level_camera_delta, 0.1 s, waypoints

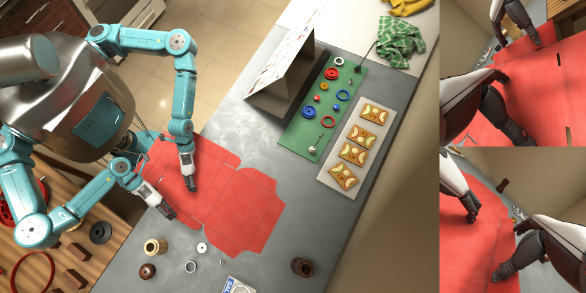R -298 938 133, 18 96 -20, 66 -27 -70, 96, tips 16 -11 124, 21 106 124, 4 106 126. L -211 980 265, 1 100 -3, -14 3 99, 96, tips 14 29 113, 21 -120 115, 4 -122 115. Base. Camera 984, -9 93 35, 100 10 0

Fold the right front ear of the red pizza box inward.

R508470520500500500500t499499500i500499500m500500500 L501512502499500501500t501498501i500499499m500500501 B500500500
